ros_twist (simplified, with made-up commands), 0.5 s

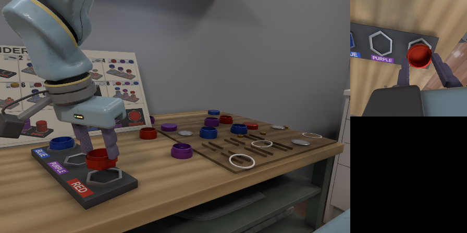R 458 362 72, 15 -22 -96, -82 -57 0, 44. Base. Camera 73 430 206, 83 -51 -21, -52 -85 2

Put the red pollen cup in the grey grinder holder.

twist: {linear: {x: -0.003, y: -0.005, z: -0.031}, angular: {x: -0.01, y: -0.02, z: 0.02}}
gripper: {position: 0.035}
cmd_vel: {linear: {x: 0.000, y: 0.000}, angular: {z: 0.000}}
